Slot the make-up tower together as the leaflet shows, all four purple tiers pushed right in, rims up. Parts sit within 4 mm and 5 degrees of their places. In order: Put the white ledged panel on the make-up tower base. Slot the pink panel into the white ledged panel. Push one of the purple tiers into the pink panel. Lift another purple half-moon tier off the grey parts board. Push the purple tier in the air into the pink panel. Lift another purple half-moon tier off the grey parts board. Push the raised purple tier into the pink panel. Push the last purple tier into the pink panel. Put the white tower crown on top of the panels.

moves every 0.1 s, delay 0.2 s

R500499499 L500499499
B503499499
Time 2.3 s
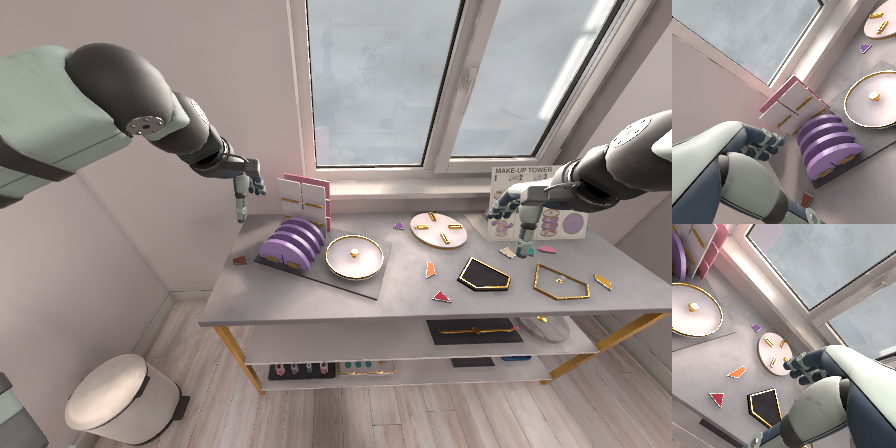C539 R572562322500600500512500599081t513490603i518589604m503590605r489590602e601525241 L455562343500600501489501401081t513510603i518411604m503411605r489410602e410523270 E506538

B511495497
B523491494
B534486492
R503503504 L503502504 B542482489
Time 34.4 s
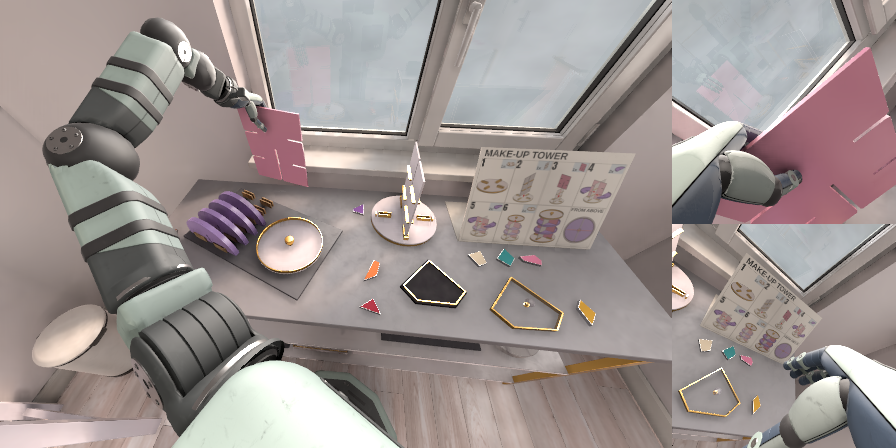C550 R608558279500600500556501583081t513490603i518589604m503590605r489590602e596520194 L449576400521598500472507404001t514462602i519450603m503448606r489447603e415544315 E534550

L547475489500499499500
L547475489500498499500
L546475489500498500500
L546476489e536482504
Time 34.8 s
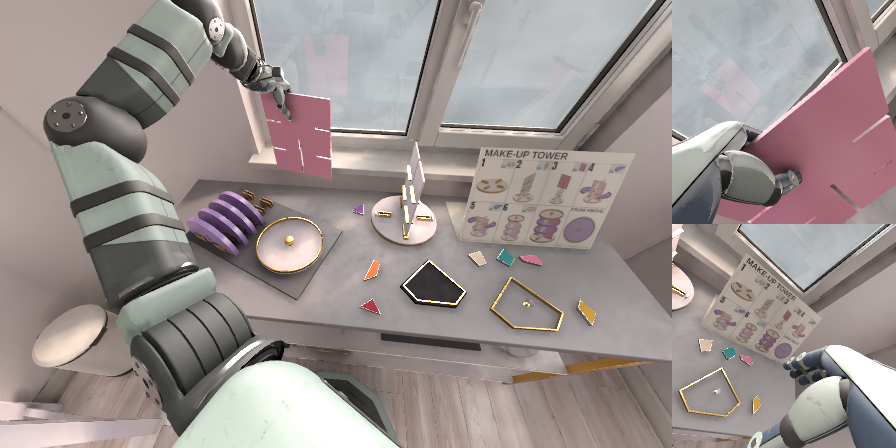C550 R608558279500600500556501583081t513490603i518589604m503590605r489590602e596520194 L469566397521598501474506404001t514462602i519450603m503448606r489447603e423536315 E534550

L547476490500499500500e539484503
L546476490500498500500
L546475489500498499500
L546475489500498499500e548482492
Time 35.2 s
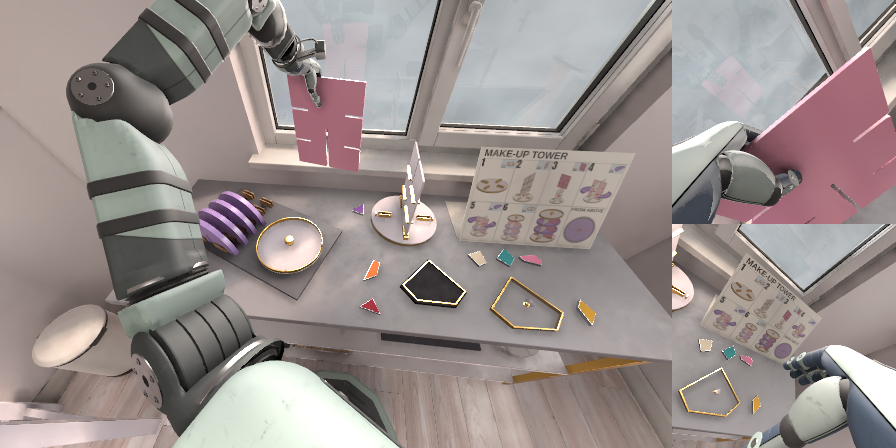C550 R608558279500600500556501583081t513490603i518589604m503590605r489590602e596520194 L488556393521598501477506403001t514462602i519450603m503448606r489447603e437528316 E534550

L546476489
L546476489500498500500
L545477490500498500500e567496485
L545479491500498500500e573506484
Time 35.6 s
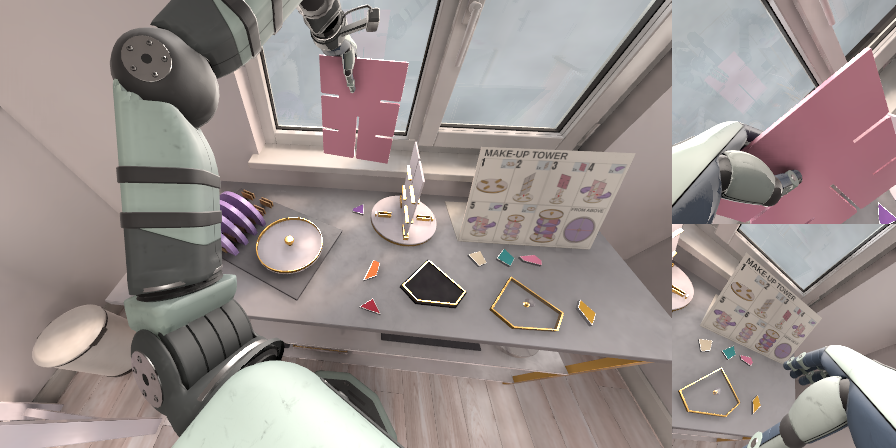C550 R608558279500600500556501583081t513490603i518589604m503590605r489590602e596520194 L508546389522598501479506402001t514462602i519450603m503448606r489447603e457520313 E534550

L544481491501497500500e568516486
L544485490501497499500
L541493489500496500500
L537500489500494500500
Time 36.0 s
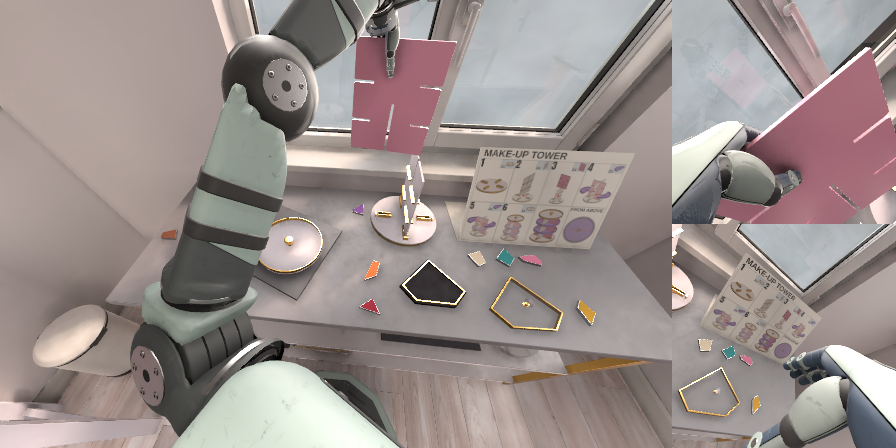C550 R608558279500600500556500583081t513490603i518589604m503590605r489590602e596520194 L526538387521598502482505402001t514462602i519450603m503448606r489447603e485522307 E534550

L532504491500494500500
L527506493500495499500
L518505495500496499500
L510503496500497499500
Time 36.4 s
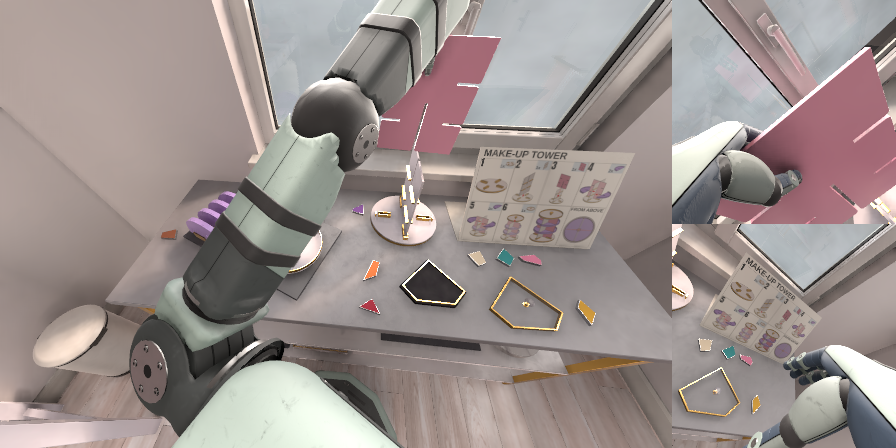C550 R608558279500600500556501583081t513490603i518589604m503590605r489590602e596520194 L545536382520598504489506401001t514462602i519450603m503448606r489447603e498529305 E534550

L503500498
L499500498
hold
hold
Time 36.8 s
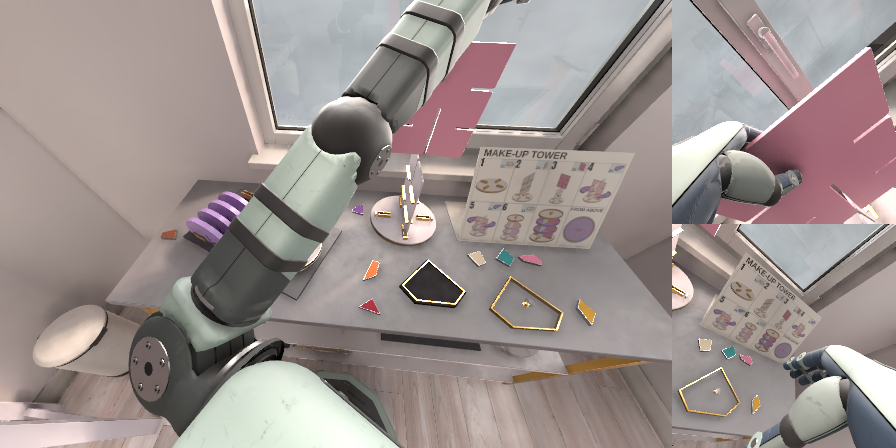C550 R608558279500600500556501583081t513490603i518589604m503590605r489590602e596520194 L552538381520598504494506400001t514462602i519450603m503448606r489447603e501533304 E534550

hold
hold
L497501499
L496502500e498498499
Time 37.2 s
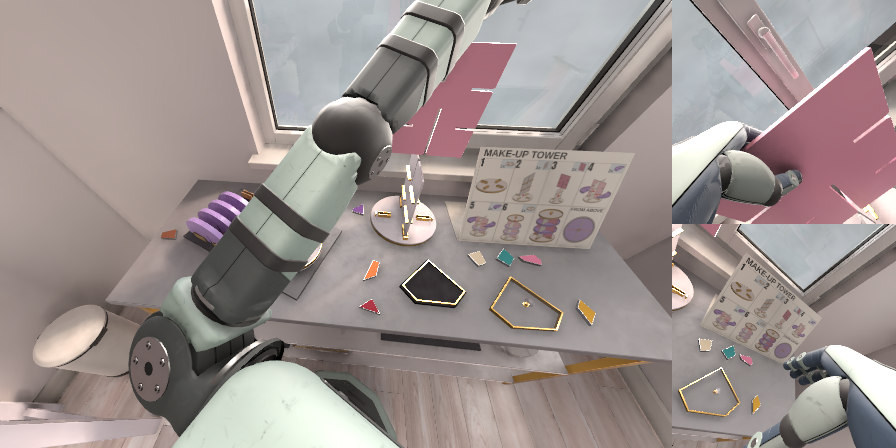C550 R608558279500600500556501583081t513490603i518589604m503590605r489590602e596520194 L552538381520598504494506400001t514462602i519450603m503448606r489447603e501533304 E534550

L495505501500499499500e496494498
L494507500e496492497
L495508500e497494498
L496510499
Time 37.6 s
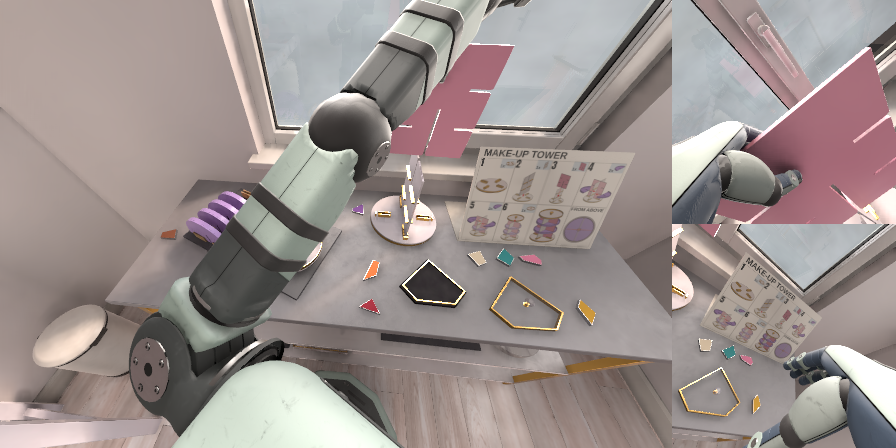C550 R608558279499600500556501583081t513490603i518589604m503590605r489590602e596520194 L551539382521598504494505400001t514462602i519450603m503448606r489447603e500531304 E534550

L497512499
L497515499
L497521499
L497525499
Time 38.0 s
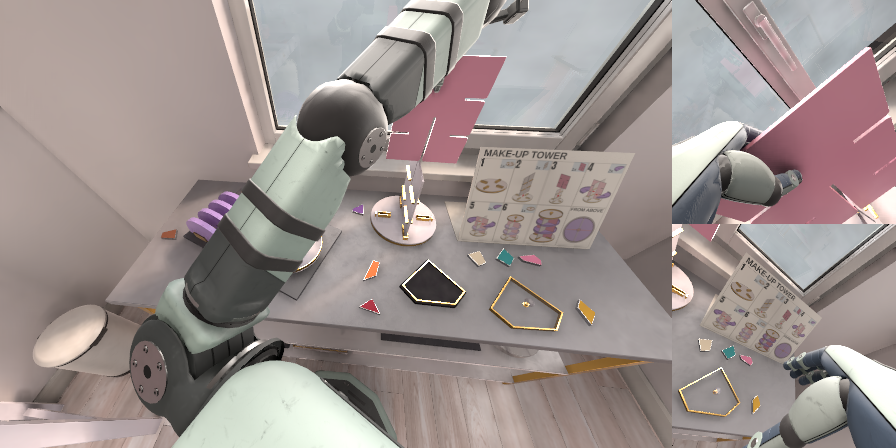C550 R608558279500600500556501583081t513490603i518589604m503590605r489590602e596520194 L551544382521598504494506400001t514462602i519450603m503448606r489447603e499528302 E534550

L498529498
L498530498
L498531498
L498530499
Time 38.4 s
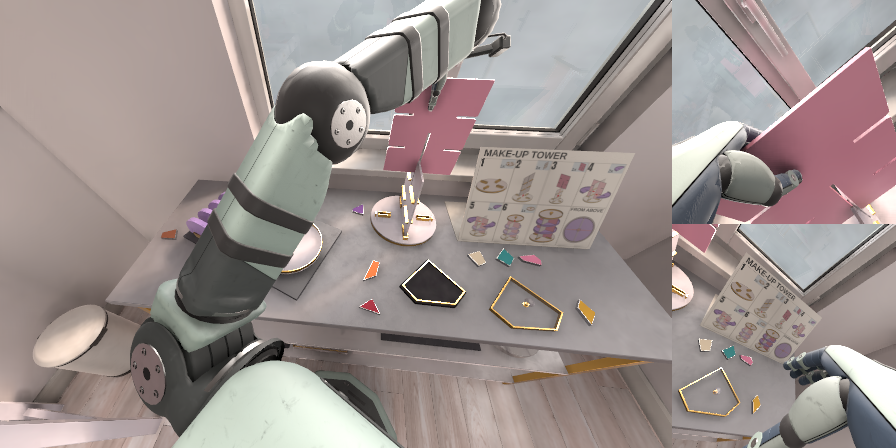C550 R608558279500600500556501583081t513490603i518589604m503590605r489590602e596520194 L551555382521598504494506400001t514462602i519450603m503448606r489447603e493524303 E534550

L498526499
L498522499
L498518499
L499515499
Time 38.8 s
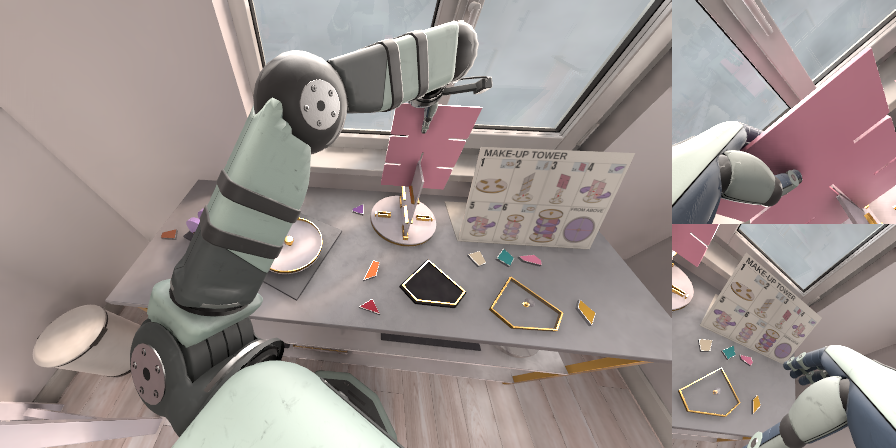C550 R608558279500600500556501583081t513490603i518589604m503590605r489590602e596520194 L551568382521598504495505400001t514462602i519450603m503448606r489447603e488524307 E534550

L500513499
L500514498
L501516498
L501519499
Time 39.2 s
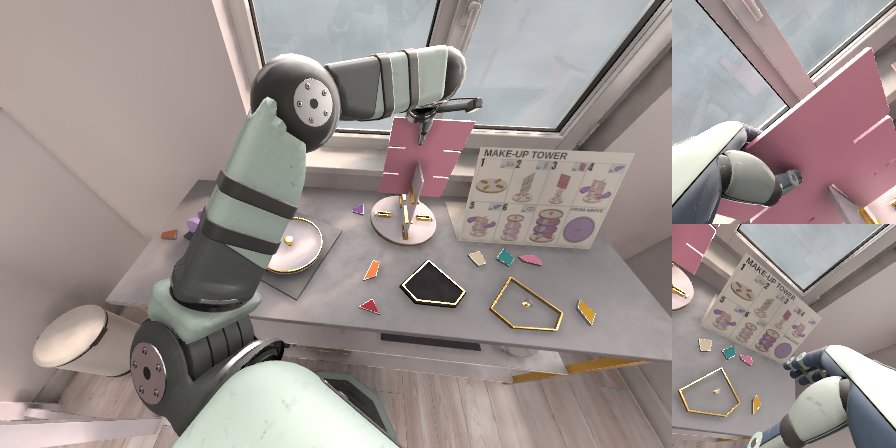C550 R608558279500600500556501583081t513490603i518589604m503590605r489590602e596520194 L551576382521598504495505400001t514462602i519450603m503448606r489447603e487525309 E534550

L500522499
L499524499
L498525499
L498523499
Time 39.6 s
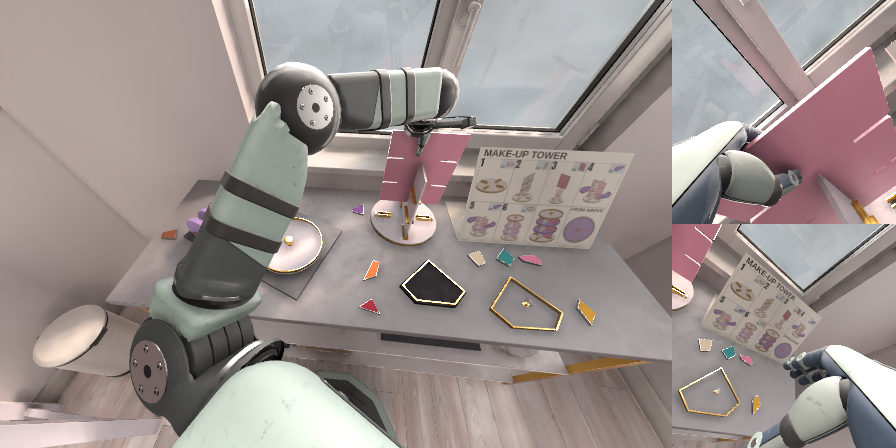C550 R608558279500600500556501583081t513490603i518589604m503590605r489590602e596520194 L552584382521598504495505400001t514462602i519450603m503448606r489447603e487527311 E534550

L499518499
L499511499
L498504499
hold
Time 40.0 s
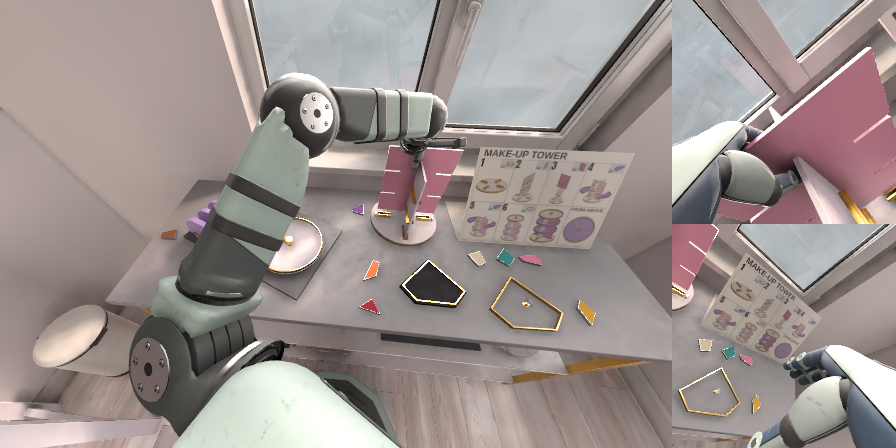C550 R608558279500600500556501583081t513490603i518589604m503590605r489590602e596520194 L552595382521598504495505400001t514462602i519450603m503448606r489447603e487530314 E534550

hold
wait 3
L497499500
L497499501
hold
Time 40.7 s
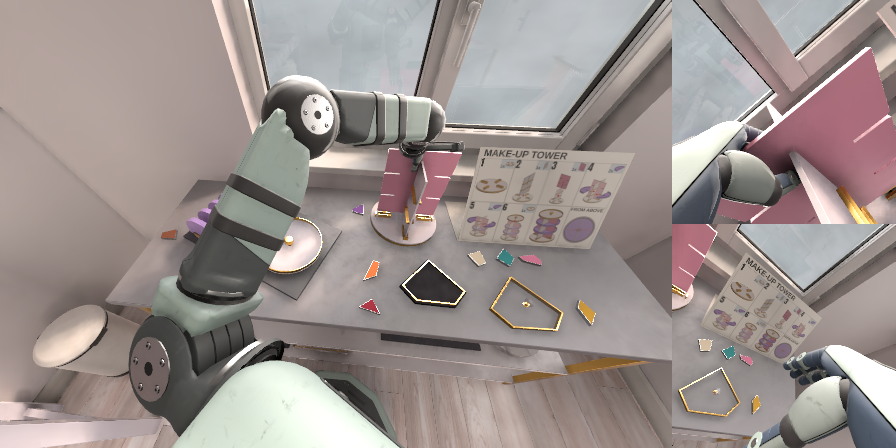C550 R608558279500600500556501583081t513490603i518589604m503590605r489590602e596520194 L552596382521598504495505400001t514462602i519450603m503448606r489447603e487531314 E534550

hold
L499499499500500501500
L501500498
L503500497501499502500
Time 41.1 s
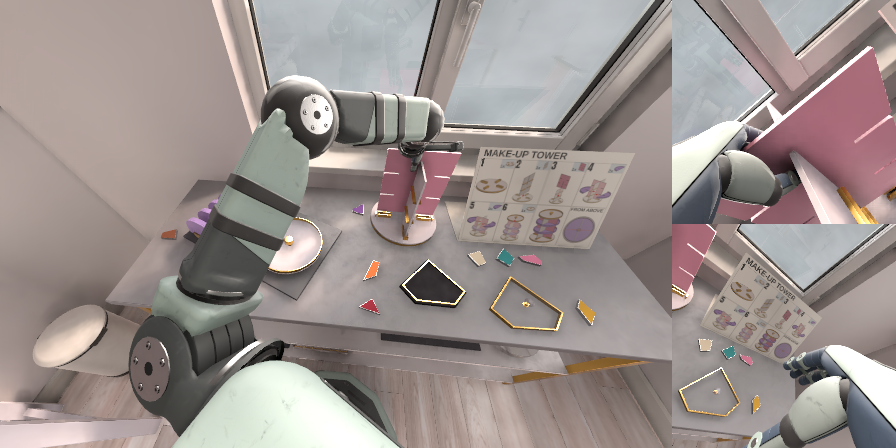C550 R608558279500600500556501583081t513490603i518589604m503590605r489590602e596520194 L552596382521598504495505400001t514462602i519450603m503448606r489446603e487531314 E534550

L505500497501498503500
L505500497501499503500
L503500497501499502500
hold
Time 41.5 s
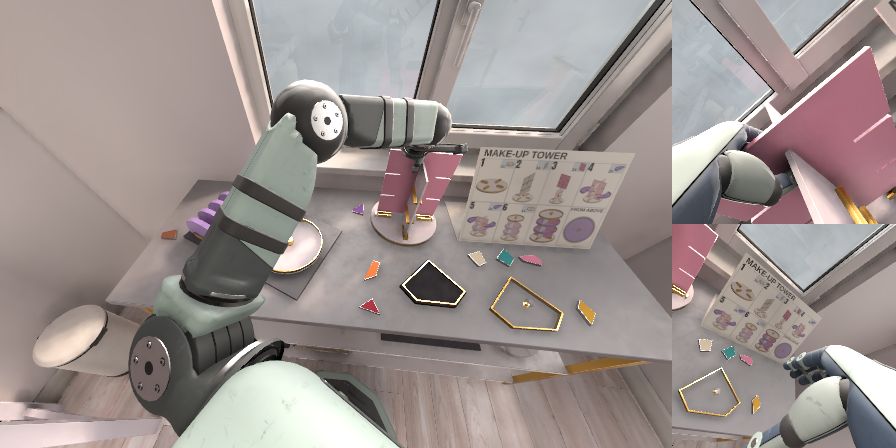C550 R608558279500600500556501583081t513490603i518589604m503590605r489590602e596520194 L553597382518598505496506400001t514462602i519450603m503447606r489446603e490532313 E534550

hold
hold
hold
L499498499500501500500
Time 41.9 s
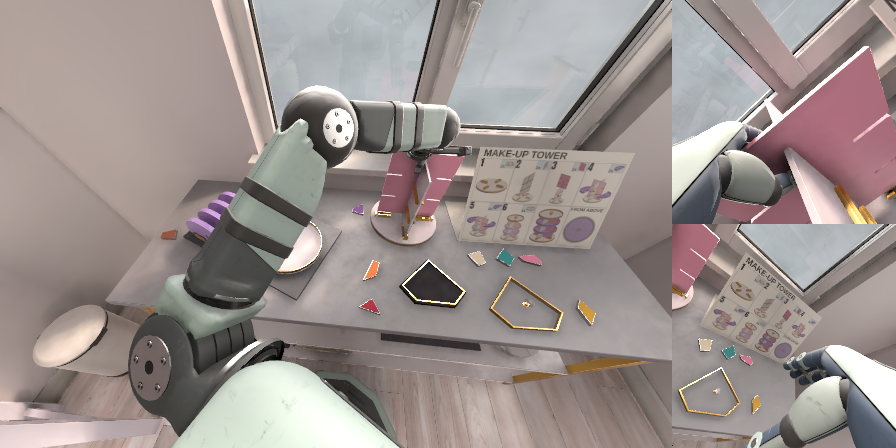C550 R608558279500600500556501583081t513490603i518589604m503590605r489590602e596520194 L554597381516599506497507400001t514462602i519449603m503447606r489446603e492533312 E534550

L499499499500502500500
L499500500
L499502499500501500500
L499503499
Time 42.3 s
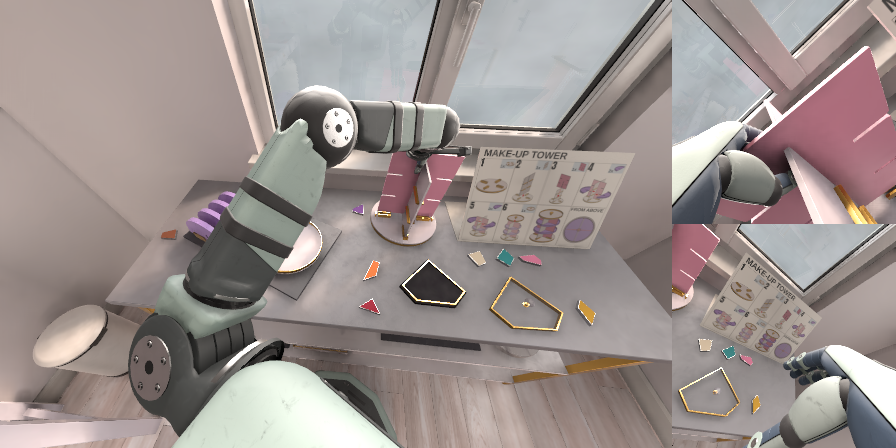C550 R608558279500600500556501583081t513490603i518589604m503590605r489590602e596520194 L554597381516599506495506400001t514462602i519449603m503447606r489446603e492533312 E534550

L498503499
L498502500
hold
L499499499
